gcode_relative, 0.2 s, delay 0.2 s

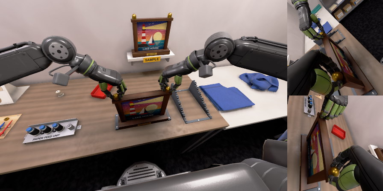R 396 -171 247, 0 0 -100, 55 84 0, 17, tips 15 31 124, 21 63 125, 4 64 125, -12 57 122, -28 60 109. L 388 62 248, 1 0 -100, -2 100 0, 18, tips 15 -30 124, 21 -63 126, 4 -61 126, -13 -56 122, -27 -58 110. Base. Camera 101 -13 553, 66 -10 -74, -15 -99 0

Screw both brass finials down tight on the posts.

T1 G91 G1 X0.1 Y0.6 Z-0.1 A0.0 B0.1 C-19.9 S2.7
T2 G91 G1 X0.3 Y-0.3 Z-0.8 A-0.2 B-0.2 C-20.0 S3.0
